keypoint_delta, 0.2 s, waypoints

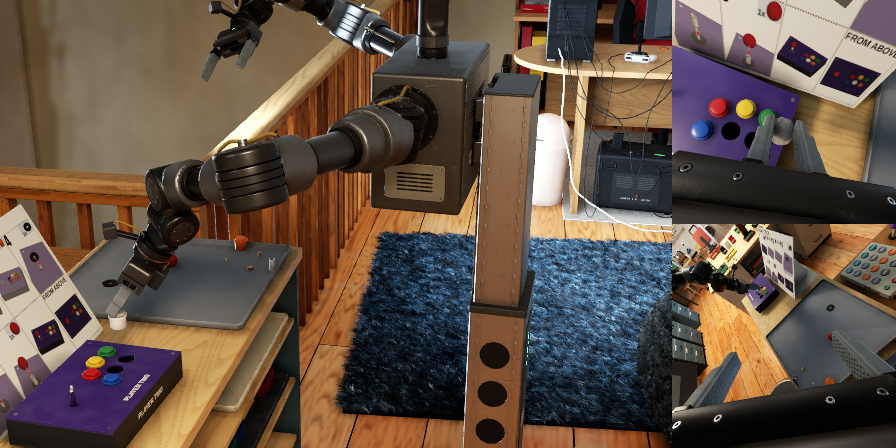R -262 486 2284, -30 57 -77, -75 36 55, 110. L -401 782 1638, -56 83 5, 9 0 100, 23. Camera 1784, 0 36 93, 100 0 0

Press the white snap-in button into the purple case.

R500500500 L506509451494499463502498508
